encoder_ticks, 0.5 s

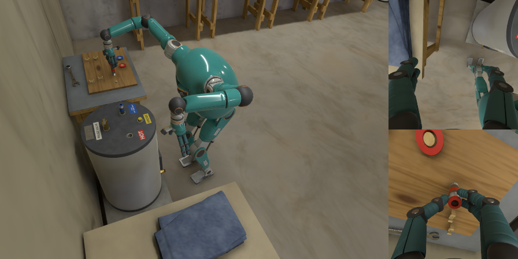R joints 133 114 -116 92 103 -80 -104, 417 -575 879, 1 0 -100, -25 97 0, 16, tips 0 -16 145, 12 15 146, -12 18 147. L joints 28 126 6 99 -55 90 -71, 424 428 1029, 0 0 -100, 0 -100 0, 126, tips 0 75 145, 12 -74 147, -12 -74 147. Torso joints 380. Base. Camera 819 1160 2001, -38 -57 -73, -85 52 3
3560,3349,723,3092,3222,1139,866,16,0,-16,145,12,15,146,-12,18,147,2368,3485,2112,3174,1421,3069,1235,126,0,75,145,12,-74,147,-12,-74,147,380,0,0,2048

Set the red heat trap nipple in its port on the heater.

3564,3351,733,3091,3221,1125,866,1,0,2,138,12,4,142,-12,2,141,2369,3485,2111,3174,1420,3069,1235,126,0,75,145,12,-74,147,-12,-74,147,380,0,0,2048
